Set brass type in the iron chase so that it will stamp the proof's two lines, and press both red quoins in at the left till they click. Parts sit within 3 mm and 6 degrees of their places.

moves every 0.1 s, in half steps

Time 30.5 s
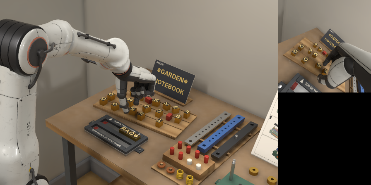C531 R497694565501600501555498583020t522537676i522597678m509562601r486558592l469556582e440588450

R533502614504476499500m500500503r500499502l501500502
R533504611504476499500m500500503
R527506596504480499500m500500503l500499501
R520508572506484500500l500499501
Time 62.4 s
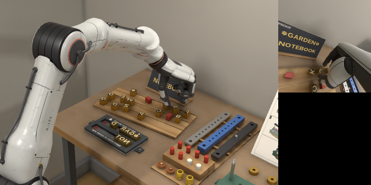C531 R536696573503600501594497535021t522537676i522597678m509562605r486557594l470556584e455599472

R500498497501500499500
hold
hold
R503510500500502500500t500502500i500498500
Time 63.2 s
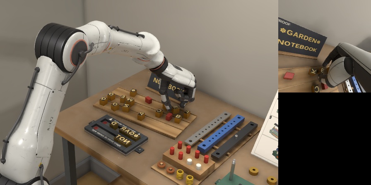C531 R537701573503600502594497533014t522541676i522592678m509562605r486557594l470556584e456600473

R499504499i500495500
Rt499504500i500495500
R500498497t500504500i500495500
Rt500504500i500499500
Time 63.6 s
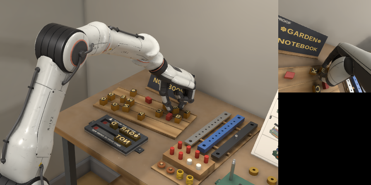C531 R537702573503600502594497534008t521545677i522587679m509562605r486557594l470556584e456600473

Rt501503499i501495499m500500499
R500496497t501508498i501491497m500500496r500500496l500500497
R501490499t501512496i502487495m500499495l501501496
R501466499i502488496m500500495r500500496
R496446496500504500500t501514496i502488496m500500495r500500496l501501496
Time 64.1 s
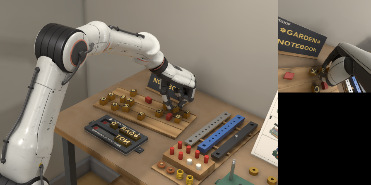C531 R537701573503600502594497534007t521545676i522585678m509562601r486557590l470556581e455599473

R480456486500526500500m500500496r500500496
R462480473499550499500t501513497m500500496r500501496l500501497
R450494463499568499500m500500496r500501496l500501497
R443494458497578500500
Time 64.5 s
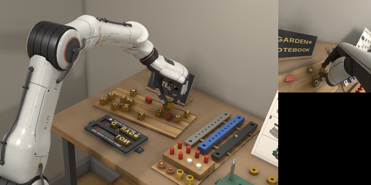C531 R530693568504600502600496501007t521545676i522585678m509562596r486558585l470558577e451598473

R440496455497584500500i502488497m500500496r500501496l500501497
R438498454496586501500m500500496l500501497
R437498453497586503500
R438500454497586503500m500501497r499502498l500501498
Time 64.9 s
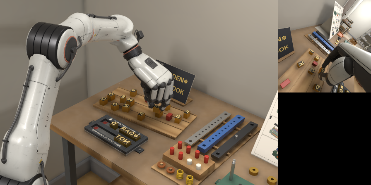C531 R517692558504600500581497442007t521546676i523586678m509562591r486558581l469559573e449602480

R437500453497586503500
R438502451497586503500
R438502451496586504500
R440506453496586504500
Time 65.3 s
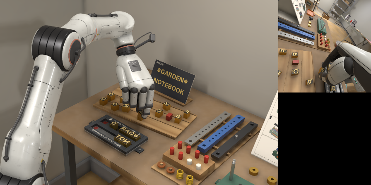C531 R504692548503600498530497405007t521546676i523586678m509563589r485560580l469560572e451606485

R438506451497588503500
R438506448499588504500
R440506450499584504500
R441508451499582504500
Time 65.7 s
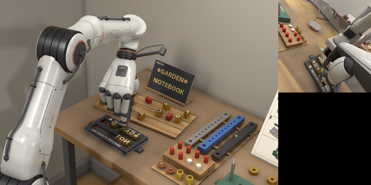C531 R490694538500600497466497406007t521546676i523586678m509563589r485560580l469560572e454605482

R451506458500568503500
R462504467500554503500
R479500481500530503500
R494500491500510503500t502513496m500501500r500501499
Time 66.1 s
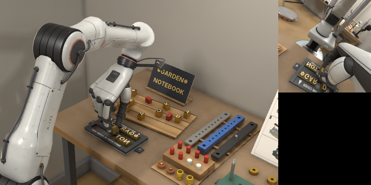C531 R482695532499600497433497426007t521546676i523586678m509563589r485560580l469560572e454600475

R499500496500502503500
R500498497500500503500
hold
R500498497
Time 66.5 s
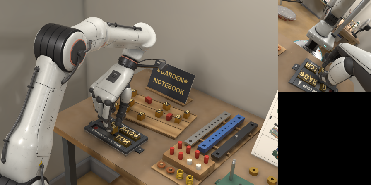C531 R482695532497600497433496426007t521546676i523586678m510564589r486561579l469560572e455601475

hold
hold
R501506496499502501500
R503514494500506503500
R503518497
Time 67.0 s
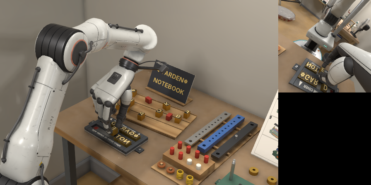C531 R482696531497600497432495427007t521546676i523586678m510564589r486561579l469560572e456601476

R500516497
R500514497
R500510497500500500500
R500506497
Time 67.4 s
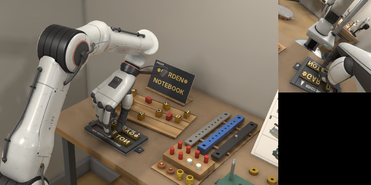C531 R483700531496600497431495428007t521546676i523586678m510564589r486561579l469560572e456602477

Rt502512497i501487496
hold
hold
R503502494t501506498i501493498
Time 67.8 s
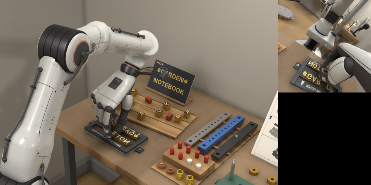C531 R483701531496600497431495428007t521546676i522586678m510564589r486561579l469560572e456602477

R504506493t500501500i501500500
R506504494t500499500i500501500
Rt501498500i500501500
R501500496t501496500i500501499
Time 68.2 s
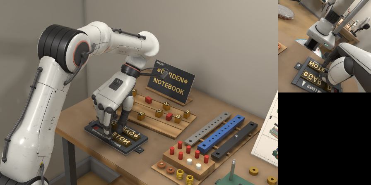C531 R483701531496600497431495428008t520547676i522589679m510564589r486561579l469560572e457602476

R500494497t501495500i500501499
R500478497t502489501i500508499m500497504r500500504l501498504
R501464499500496500500t502487501i499508500m500499505r500498505l500498504
R513470504501474499500i499505500m499499511r500497510l501497508
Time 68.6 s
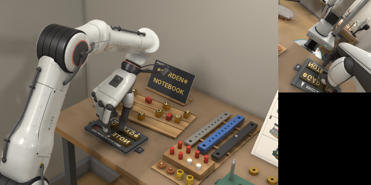C531 R484697530496600497432495427020t522537676i522595678m510562592r486560583l469558575e456601475

R527486513501448499500t500499500m499499510l501499504
R538496519500428500500t499503500m500500508r500500505l501500502
R545496523499416499500m500499504r500500503l500500502
R548494523500410497500m500500503r500500503
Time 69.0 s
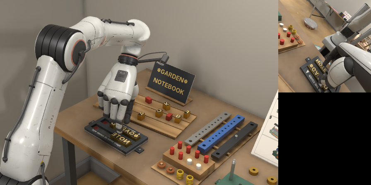C531 R491695534498600497474497403021t521536676i521597678m509561602r486558590l469557580e454603480

R548494523500408497500m500500503l500500502
R548496523500408497500r500499502l501500502
R549496525500408497500l501500502
R548496523500410497500
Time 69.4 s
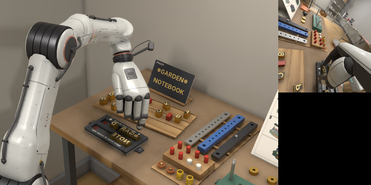C531 R502694540500600497541497409021t521537676i521597678m509561605r486557593l469557583e448600478

R548496523500408497500l500499502
R548496523503408497500
R546498522503410497500
R546498522503408497500
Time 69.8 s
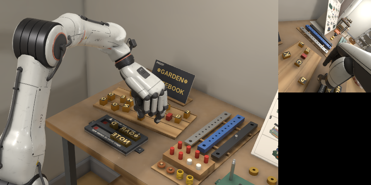C531 R513694546502600497590497456021t521537676i521597678m509561605r486557593l469556584e444594467

R546500522503410497500l501500500
R548500520504410499500
R545500520504412499500
R541500519504422499500
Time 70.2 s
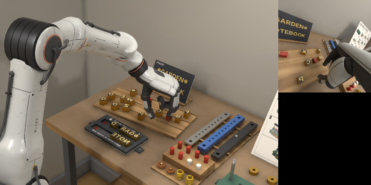C531 R523695551503600499598498521021t521537676i521597678m509561605r486557593l470556584e444590456

R534500515504436499500
R528500512506448500500
R525498509506456500500
R523500506504462499500
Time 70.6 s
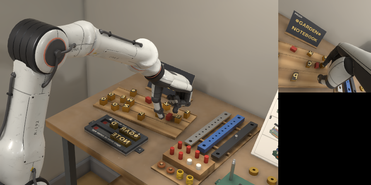C531 R529695554502600501581498559021t521537676i521597678m509561605r486557593l470556584e447590454

R520500506503466500500
R518500507503470500500
R518500507503470500500
R518502504503470500500
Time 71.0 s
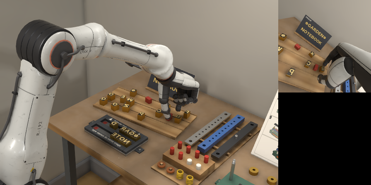C531 R533695556502600502564497577021t521537676i521597678m509561605r486557593l470556584e451591455

R518502507503468500500
R515500507503472500500
R514500506501478501500
R507498501501486501500
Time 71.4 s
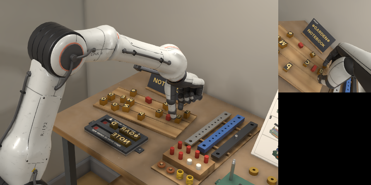C531 R537696558502600502546497589021t521537676i521597678m509561605r486557593l470556584e456593458

hold
hold
R499498499
hold
hold
